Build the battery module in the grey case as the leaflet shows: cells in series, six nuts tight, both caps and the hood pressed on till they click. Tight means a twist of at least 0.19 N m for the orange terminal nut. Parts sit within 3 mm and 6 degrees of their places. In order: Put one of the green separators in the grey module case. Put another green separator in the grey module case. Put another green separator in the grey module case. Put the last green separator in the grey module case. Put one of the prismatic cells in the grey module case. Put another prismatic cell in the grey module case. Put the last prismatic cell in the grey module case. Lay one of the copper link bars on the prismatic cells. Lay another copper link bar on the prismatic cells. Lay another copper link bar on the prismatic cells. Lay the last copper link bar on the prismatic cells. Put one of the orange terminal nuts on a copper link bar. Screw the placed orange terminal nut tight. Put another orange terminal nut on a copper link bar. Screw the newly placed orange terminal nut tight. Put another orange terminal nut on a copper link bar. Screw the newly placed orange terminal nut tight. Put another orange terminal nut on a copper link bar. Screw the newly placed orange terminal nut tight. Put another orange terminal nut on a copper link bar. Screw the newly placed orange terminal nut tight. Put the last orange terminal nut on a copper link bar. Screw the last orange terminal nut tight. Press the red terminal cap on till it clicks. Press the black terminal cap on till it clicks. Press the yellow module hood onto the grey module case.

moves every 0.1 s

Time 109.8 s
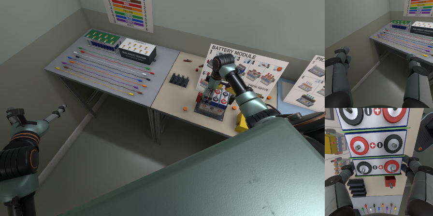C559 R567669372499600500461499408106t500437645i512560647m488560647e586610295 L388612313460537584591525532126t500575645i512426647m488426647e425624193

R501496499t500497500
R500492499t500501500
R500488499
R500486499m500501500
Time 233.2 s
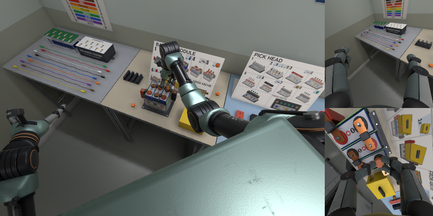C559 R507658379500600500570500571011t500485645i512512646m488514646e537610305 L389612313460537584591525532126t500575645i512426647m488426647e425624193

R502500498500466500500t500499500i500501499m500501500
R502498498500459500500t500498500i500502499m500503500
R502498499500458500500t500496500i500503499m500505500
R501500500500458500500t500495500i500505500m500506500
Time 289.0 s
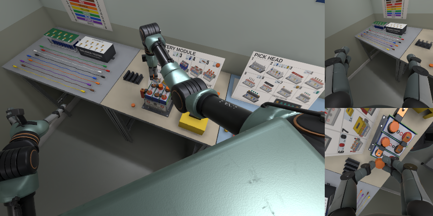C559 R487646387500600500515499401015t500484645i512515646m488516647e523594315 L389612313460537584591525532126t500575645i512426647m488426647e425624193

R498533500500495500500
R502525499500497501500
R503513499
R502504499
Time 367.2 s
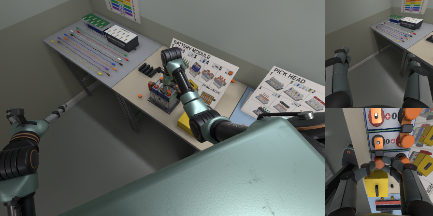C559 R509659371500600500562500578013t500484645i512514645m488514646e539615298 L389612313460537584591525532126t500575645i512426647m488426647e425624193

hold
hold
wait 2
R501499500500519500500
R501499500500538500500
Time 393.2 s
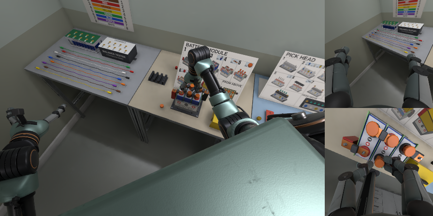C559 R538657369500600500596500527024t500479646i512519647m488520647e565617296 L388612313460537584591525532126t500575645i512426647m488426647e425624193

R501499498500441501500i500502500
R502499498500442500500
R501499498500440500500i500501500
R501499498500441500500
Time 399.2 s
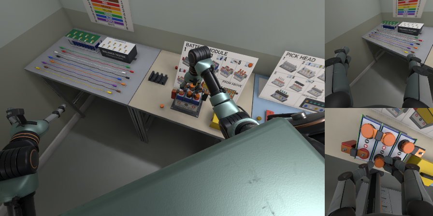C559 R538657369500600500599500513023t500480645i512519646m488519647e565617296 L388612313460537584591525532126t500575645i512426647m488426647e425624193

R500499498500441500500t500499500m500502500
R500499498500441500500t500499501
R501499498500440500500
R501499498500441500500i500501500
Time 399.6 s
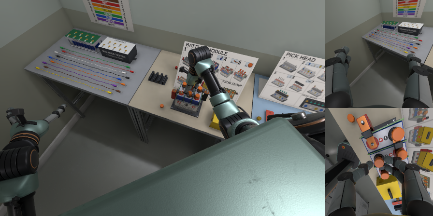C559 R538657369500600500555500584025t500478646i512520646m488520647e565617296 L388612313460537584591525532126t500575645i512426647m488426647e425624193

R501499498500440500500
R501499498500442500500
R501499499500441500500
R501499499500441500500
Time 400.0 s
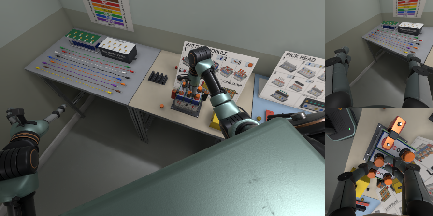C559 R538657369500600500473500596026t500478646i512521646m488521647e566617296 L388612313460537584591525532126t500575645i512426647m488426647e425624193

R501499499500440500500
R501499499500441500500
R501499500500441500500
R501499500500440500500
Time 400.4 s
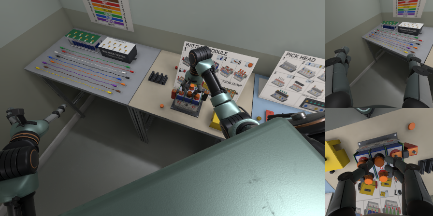C559 R539657369500600500410500544026t500478646i512521646m488521647e566617296 L388612313460537584591525532126t500575645i512426647m488426647e425624193

R500499500500440500500
R500499500500440500500
R500499500500441500500
R500499499500440500500
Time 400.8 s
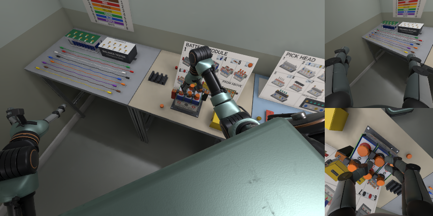C559 R539657369500600500408500461026t500478646i512521646m488521647e566617296 L388612313460537584591525532126t500575645i512426647m488426647e425624193

R500499499500440500500
R500500499500440500500
R500501500500441500500t500504500i500497500m500497500
R499501500500441500500t500506500i500495500m500495500
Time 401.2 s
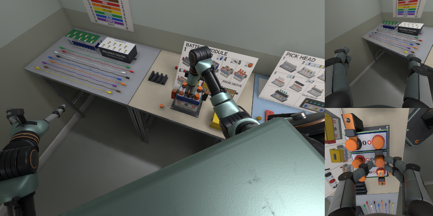C559 R538658369500600500470500405023t500480646i512520646m488519647e566617297 L388612313460537584591525532126t500575645i512426647m488426647e425624193

R499501499500442500500t500506500m500495500
R499500499500461500500t500506500i500495500m500495500
R500500499500483500500t500502499i500499500m500499500
R501499499t500505498i500496499m500497499
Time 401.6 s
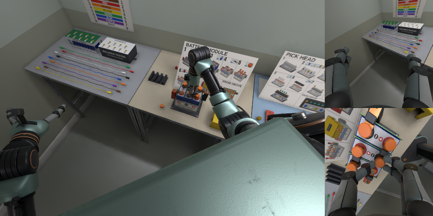C559 R538658370500600500516500401017t500483646i512518647m488517647e565617297 L388612313460537584591525532126t500575645i512426647m488426647e425624193

Rt500509496i500493497m500494497
Rt500510496i500492497m500493497
Rt500511496i500492497m500493497
R501499499501509500500m500493498
R501499499501531500500t500510496
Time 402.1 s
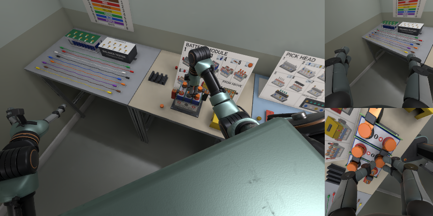C559 R538658369500600500512500401014t500485645i512516646m488516646e565617296 L388612313460537584591525532126t500575645i512426647m488426647e425624193

R501499498500550500500
R501500498500558500500
R501500498500558500500
R501499498500560500500
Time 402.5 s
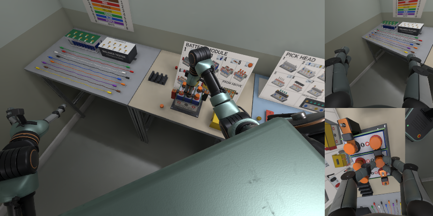C559 R538658369500600500439500420014t500485645i512516646m488516646e565617296 L388612313460537584591525532126t500575645i512426647m488426647e424624193

R500499498500560500500
R500500498500559500500
R500500498500559500500
R500499498500560500500
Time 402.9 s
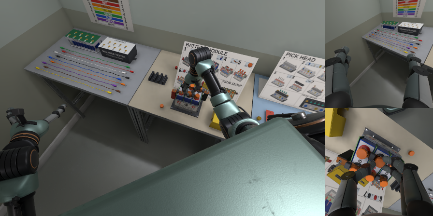C559 R539658369500600500400500493014t500485645i512516646m488516646e565617296 L388612313460537584591525532126t500575645i512426647m488426647e424624193

R499499499500561500500
R499500499500560500500
R499499499501559500500
R499499499501559500500
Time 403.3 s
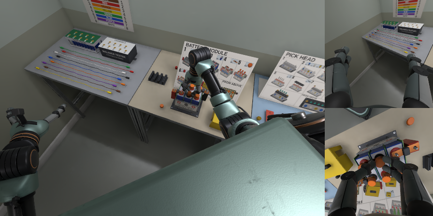C559 R539658369500600500430500572014t500484645i512516646m488515646e565617296 L388612314460537584591525532126t500575645i512426647m488426647e424624194

R499500499500559500500
R499500500500561500500
R499499500501559500500
R499499500501559500500
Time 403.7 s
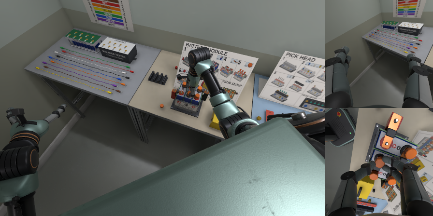C559 R538658369500600500508500600014t500484645i512516646m488515646e565617296 L388612314460537584591525532126t500575645i512426647m488426647e424624194

R500500500501559500500
R500500501500560500500
R500499501500560500500
R500499501500560500500
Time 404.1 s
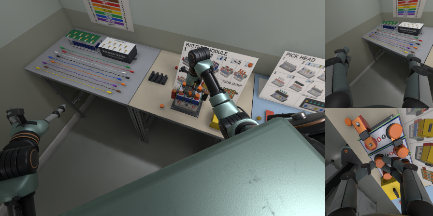C559 R538658369500600499580500560014t500484645i512516646m488515646e565617296 L388612314460537584591525532126t500575645i512426647m488426647e425624194

R501500501501560500500
R501500501501560500500
R501499501500559499500
R501499501500559500500
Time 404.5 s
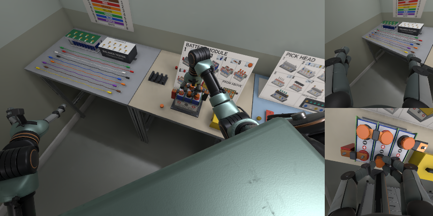C559 R538658369500600500598500479014t500484645i512516646m488515646e565617297 L388612314460537584591525532126t500575645i512426647m488426647e425624194

R501500500500560500500
R502500500500552500500t500507497i500495498m500495498
R501499499500512500500t500502499i500498499m500498499
R501498499500470500500t500499500i500501500m500501500
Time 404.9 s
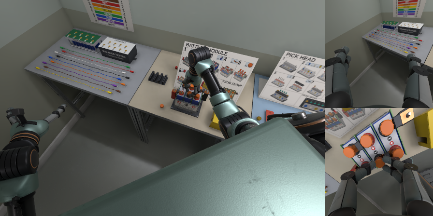C559 R538658369500600500569500428015t500484645i512516646m488516646e565617297 L388612313460537584591525532126t500575645i512426647m488426647e425624193

R500497498500446500500t500498500i500502500m500502500
R500496499500440500500t500497500i500503500m500504500
R500497498500440500500t500497500i500503500m500504500
R501498498500441500500t500496500m500503500
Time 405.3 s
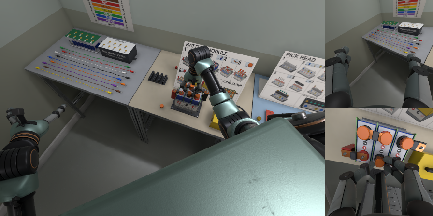C559 R538657369500600500600500500021t500481645i512519646m488519646e565617297 L388612313460537584591525532126t500575645i512426647m488426647e425624193

R501499498500440500500
R501499498500441500500
R501499498500441501500i500501500
R501499498500441501500
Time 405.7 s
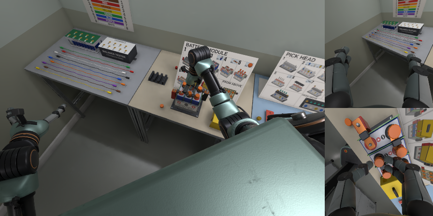C559 R538657369500600500565500576025t500478645i512520646m488520646e565617296 L388612313460537584591525532126t500575645i512426647m488426647e425624193

R501499499500441500500
R501499499500440500500
R500499499500441500500
R501499499500440500500
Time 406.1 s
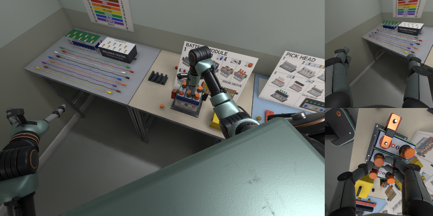C559 R538657369500600500486500599025t500478645i512521646m488520646e565617296 L388612313460537584591525532126t500575645i512426647m488426647e425624193

R501499499500441500500
R501499499500440501500
R501499499500441501500
R501499500500441500500
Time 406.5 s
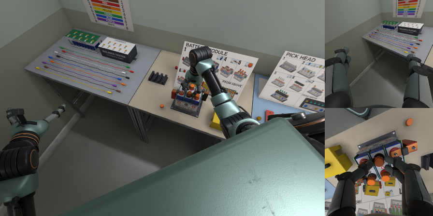C559 R539657369500600500416500555025t500478645i512521646m488520646e566617296 L388612313460537584591525532126t500575645i512426647m488426647e425624193

R500499500500440500500
R500499500500441500500
R500499499500440500500
R500499500500441500500
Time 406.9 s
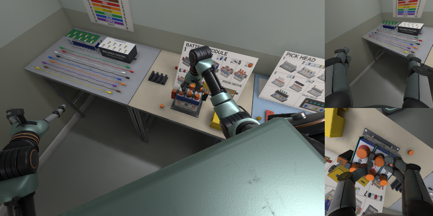C559 R539657369500600500404500473025t500478645i512521646m488520646e566617296 L388612313460537584591525532126t500575645i512426647m488426647e425624193

R500499500500440500500
R500500499500441500500
R499502499500440500500t500502500i500499500m500498500
R499502499500441501500t500505500i500496500m500495500
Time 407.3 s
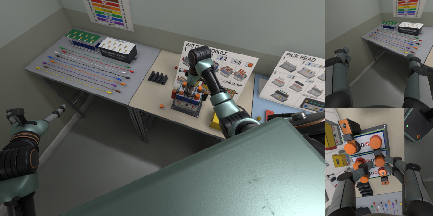C559 R538658369500600499458500409025t500479645i512521646m488520646e565617297 L388612313460537584591525532126t500575645i512426647m488426647e424624193

R499501499500442501500
R500500499501458500500t500505500i500496500m500495500
R500499499501481500500t500505500i500496500m500501500
Rt500502500i500499500m500499500
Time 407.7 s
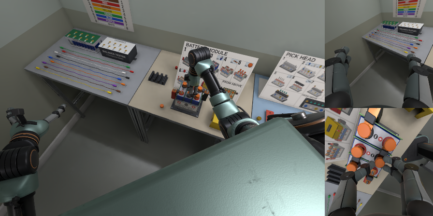C559 R538658369500600500515500401017t500483646i512518647m488516647e565617296 L388612313460537584591525532126t500575645i512426647m488426647e425624193

Rt500505498i500496499m500496499
R501500499500501500500t500506497i500495498m500494498
R501500499500517500500
R501499499500540500500t500507497i500494498m500493498
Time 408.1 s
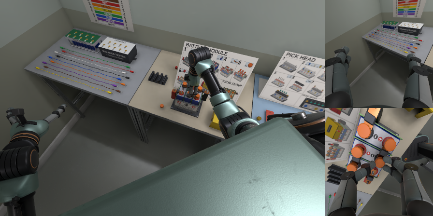C559 R538658369500600500507500400015t500484645i512517646m488516646e565617296 L388612313460537584591525532126t500575645i512426647m488426647e425624193

R501499499500555500500
R501499499500559500500t500507498
R501499498500559500500t500508497i500493498m500493498
R501499498500559500500t500509497m500492498
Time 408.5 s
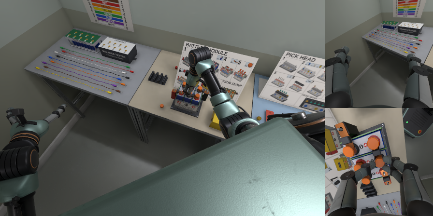C559 R538658369500600500432500427015t500484645i512516646m488515646e565617296 L388612313460537584591525532126t500575645i512426647m488426647e424624193

R501500498500559500500t500510496m500492497
R500500498500560500500i500493498
R500500498500559500500
R500500498500560500500
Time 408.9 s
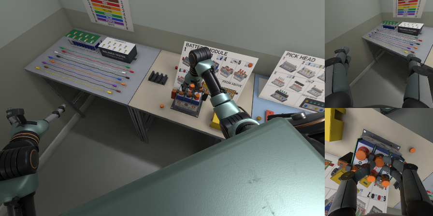C559 R539658369500600500400500502014t500484645i512516646m488515646e566617296 L388612313460537584591525532126t500575645i512426647m488426647e424624193

R500500498500560500500
R500499499500560500500
R499499499500560500500
R499500499500560500500
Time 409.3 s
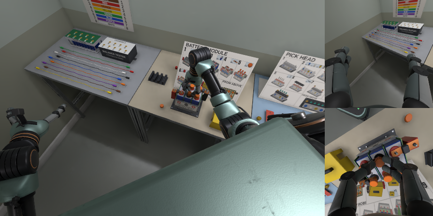C559 R539658369500600500437500578014t500484645i512516646m488514646e565617296 L388612313460537584591525532126t500575645i512426647m488426647e425624193

R499500499500558500500
R499500499501560500500
R499500500501560500500
R499500500500559500500
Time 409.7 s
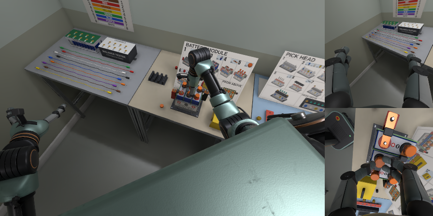C559 R538658369500600500516500599014t500484645i512515646m488514646e565617296 L388612314460537584591525532126t500575645i512426647m488426647e424624194

R499499500500560500500
R500500500500560500500
R500500501501560500500
R500500501501560500500t500508497i500495498m500495498
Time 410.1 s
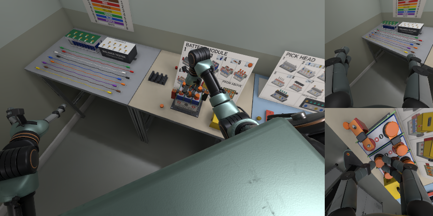C559 R538658369500600500585500552014t500484645i512515646m488514646e565617296 L388612314460537584591525532126t500575645i512426647m488426647e425624194

R500499501500559500500
R501500501500559500500
R501500501500559500500
R501499500500560499500t500507498i500496499m500495499
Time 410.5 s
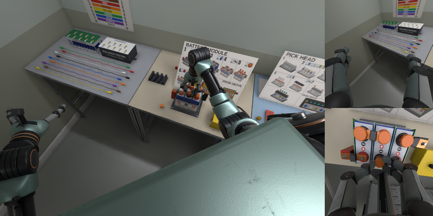C559 R538658369500600500596500470014t500484645i512516646m488515646e565617297 L388612314460537584591525532126t500575645i512426647m488426647e425624194

R501499500500559499500
R501500500500538500500t500504499i500497499m500497499
R501499499501494500500t500500499i500499500m500499500
R501498499501457500500t500498500i500501500m500501500
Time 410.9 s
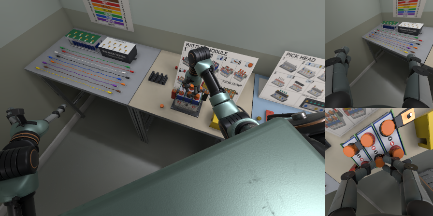C559 R538658369500600500573500432015t500484646i512516646m488515647e565617296 L388612313460537584591525532126t500575645i512426647m488426647e425624193

R501497499500442500500t500497500i500502500m500503500
R501496499500440500500t500496500i500504500m500504500
R500497498500440500500t500497500i500502500
R500499498500440500500t500497500i500502500m500503500
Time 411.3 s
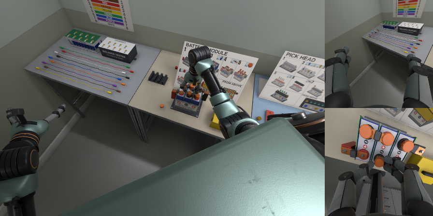C559 R538657369500600500600500509022t500480645i512519647m488519647e565617296 L388612313460537584591525532126t500575645i512426647m488426647e425624193

R500499498500440500500
R501499498500441500500i500501500
R501499498500441500500
R501499498500441500500
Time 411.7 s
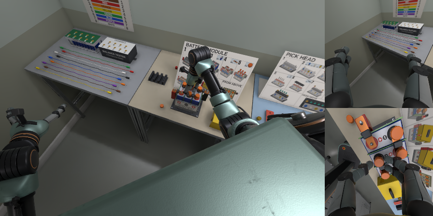C559 R538657369500600500558500581025t500478645i512520647m488520647e565617296 L388612313460537584591525532126t500575645i512426647m488426647e425624193

R501499499500442500500
R501499499500441500500
R501499499500441500500
R501499499500441500500
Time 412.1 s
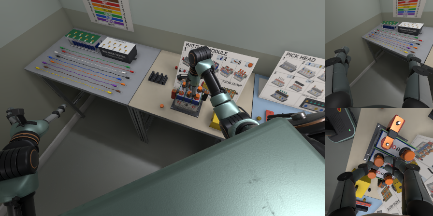C559 R538657369500600500478500597025t500478645i512520647m488520647e566617296 L388612313460537584591525532126t500575645i512426647m488426647e425624193

R501499499500441500500
R501499499500440500500
R500499499500440500500
R500499500500442500500
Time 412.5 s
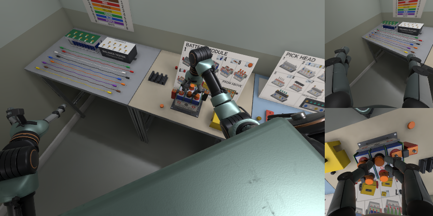C559 R539657369500600500411500546025t500478645i512520647m488520647e566617296 L388612313460537584591525532126t500575645i512426647m488426647e425624193

R500499500500442500500
R500499500500441500500
R500499500500440500500
R500499500500440500500
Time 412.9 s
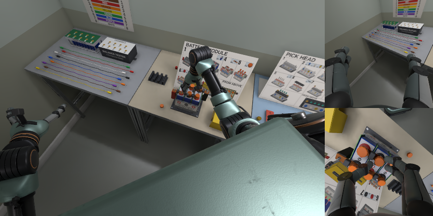C559 R539657369500600500406500465025t500478645i512520647m488520647e566617296 L388612313460537584591525532126t500575645i512426647m488426647e425624193

R500500499500440500500
R500501499500440500500
R500502499500440500500t500505500i500495500m500495500
R499501499500440500500
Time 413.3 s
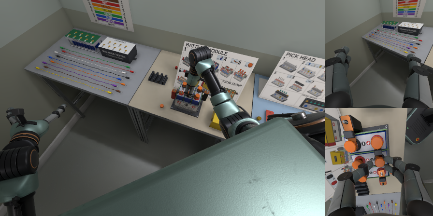C559 R538658369500600500465500406024t500479645i512520647m488520647e565617296 L388612313460537584591525532126t500575645i512426647m488426647e425624193

R499500499500446500500t500505500i500495500m500495500
R500500499500468500500t500505500i500495500m500495500
R500500499500487500500t500501499i500498499m500499499
Rt500505498i500495498m500497499
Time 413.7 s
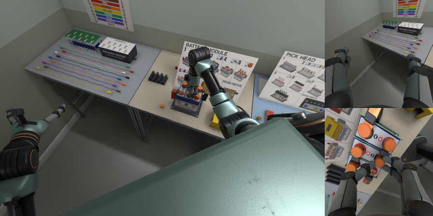C559 R538658369500600499515499401016t500483646i512517647m488516647e565617297 L388612313460537584591525532126t500575645i512426647m488426647e425624193

Rt500508497i500493497m500495498
R501499500501505500500t500510496i500492497m500494498
R501499499501525500500i500492497m500493497
R501499499500545500500
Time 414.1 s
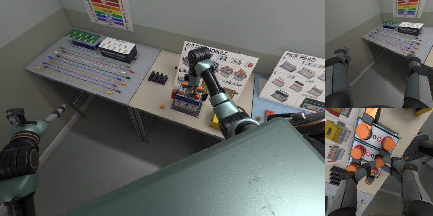C559 R538658369500600500501500400014t500485645i512516646m488515646e565617296 L388612313460537584591525532126t500575645i512426647m488426647e425624193

R501500499500554500500t500508497
R501500499500557500500t500507498i500493498m500495499
R501499498500557500500t500504499i500495499m500497500
R501499498500557500500
